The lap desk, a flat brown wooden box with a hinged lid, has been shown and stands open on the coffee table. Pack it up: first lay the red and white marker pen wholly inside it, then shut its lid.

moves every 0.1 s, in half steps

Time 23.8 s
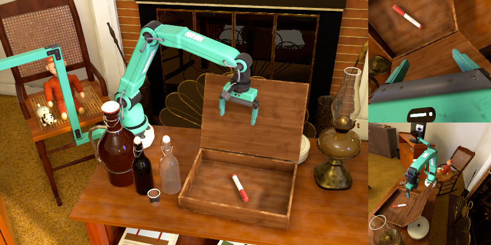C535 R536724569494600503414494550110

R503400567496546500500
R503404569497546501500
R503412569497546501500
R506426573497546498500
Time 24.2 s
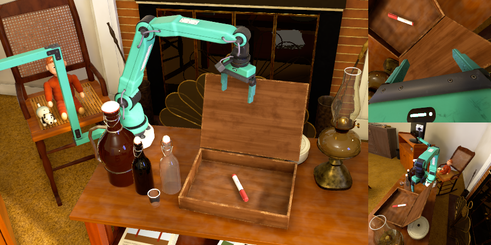C535 R536707581495600502431495572110

R508440577496544495500
R511460580496542495500
R514478580497538494500
R513494568499530495500
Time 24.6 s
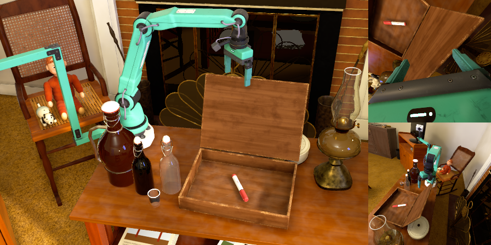C535 R538698595498600500452499588110

R511504553499520497500
R508504530499512497500
R504504514
hold
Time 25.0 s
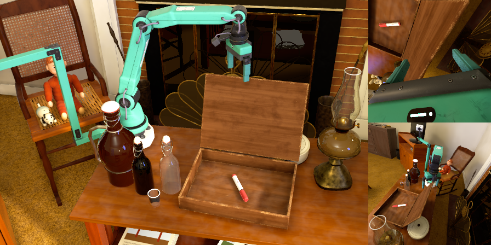C535 R540699601500600500461500592110

hold
R500500500
R500502500
R499516497
R499534495
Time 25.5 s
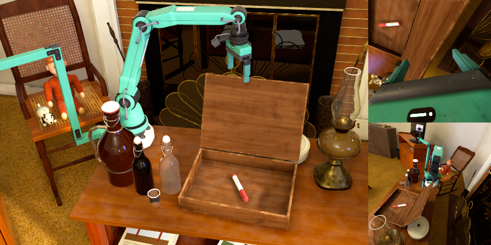C535 R540700601500600500461500592110

R497552489
R494558483500496500500
R485538466500488500500
R478510450500478500500
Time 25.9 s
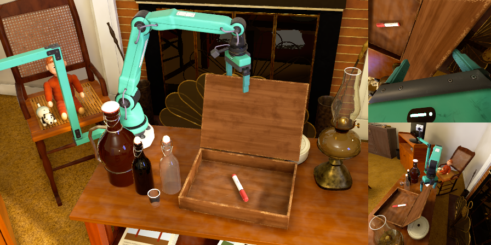C535 R538708597500600500457500590110

R474490438500474500500
R469488431501474503500
R467488425501474503500
R467490418501474503500
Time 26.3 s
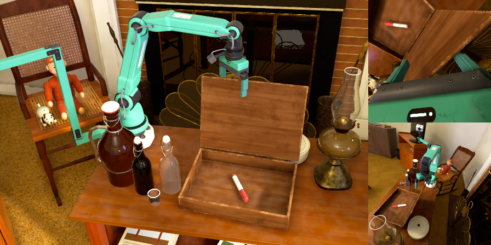C535 R534706587499600500445499584110

R465492413502474501500
R466498408502478501500
R465504405502484504500
R464512403505488507500
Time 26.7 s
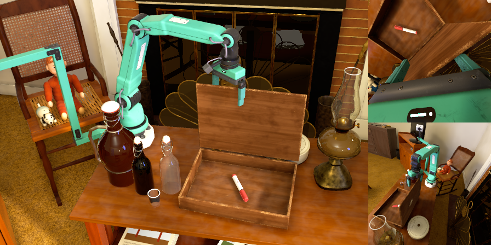C535 R527706569497600502434497575110

R462520399508492510500
R459528395511494513500
R460532393516496516500
R460536393518498517500
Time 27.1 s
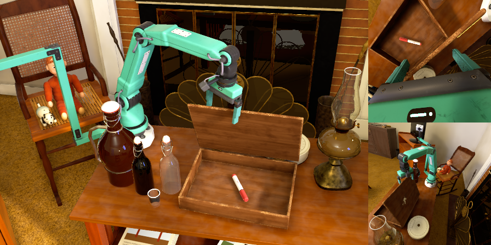C535 R520710550489599509432486572110

R465540394520498517500
R468544396521498515500
R472552402522500513500
R473562408524500514500
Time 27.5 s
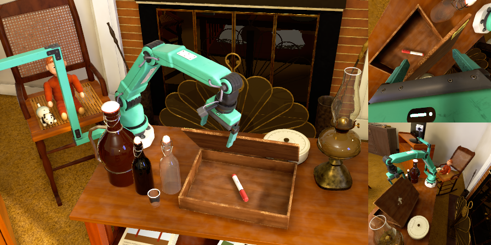C535 R514718532479595522433470568110

R477574417526500515500
R481586426526502515500
R484592440522502513500
R487596451517502510500
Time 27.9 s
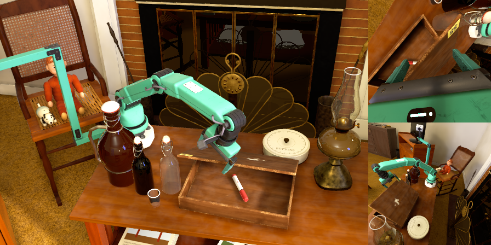C535 R510733518472589536438454564110

R491596460513502505500
R493594468
R495590476504500500500
R498586483
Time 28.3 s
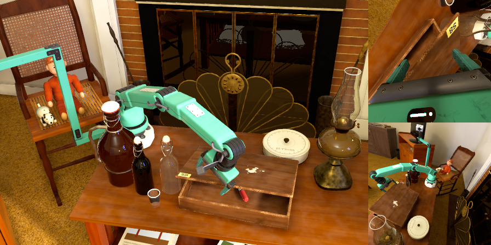C535 R508749512471587540440451563110

R500578488
R501568494
R501556498
R502546501
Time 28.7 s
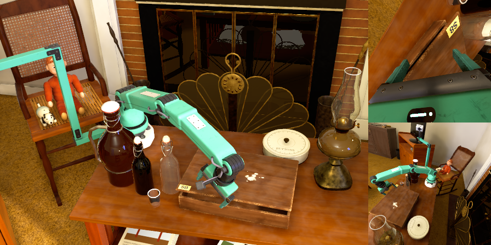C535 R508761510471587541440450563110

R503534502
R503526502
R504520505
R504516505
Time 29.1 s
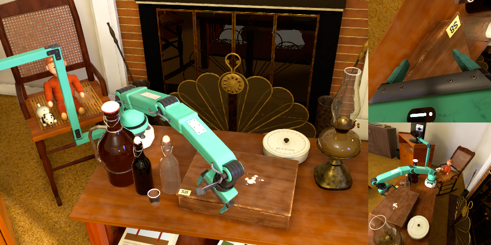C535 R507765510471587541440450563110

R504512505
R505510503
R505508503
R505510503
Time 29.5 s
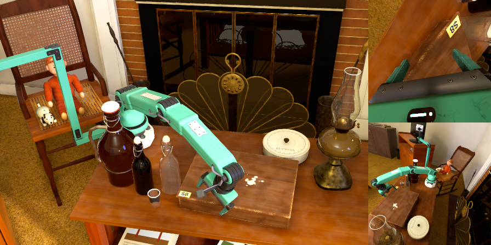C535 R508768510471586541440450563110

R504510505
R502508504
R502504504
hold
hold
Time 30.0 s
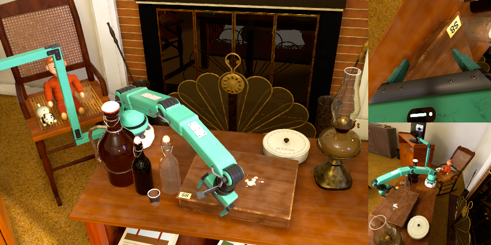C535 R508769510471587541440450562110

R499498490500500500500
R497490477498502499500
R494462471495504497500
R495430474491504495500
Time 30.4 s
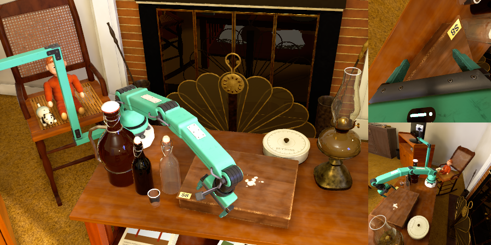C535 R507768507472587541440451563110

R496410479490502494500
R498408483488502493500
R500426488491502495500
R500446493493502496500
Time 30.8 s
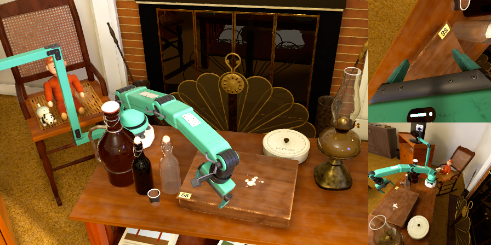C535 R506752504477591535439458567110

R499470497497500498500
hold
hold
R500500500
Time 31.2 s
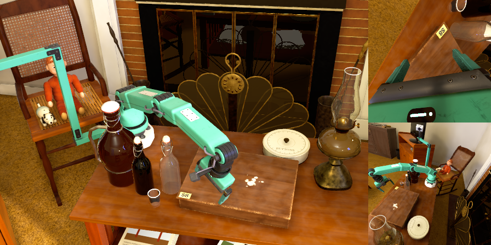C535 R506749503478591534439460568110

hold
hold
hold
hold
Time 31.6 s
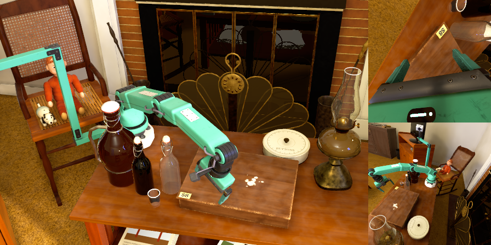C535 R506749503478591534439460568110

hold
hold
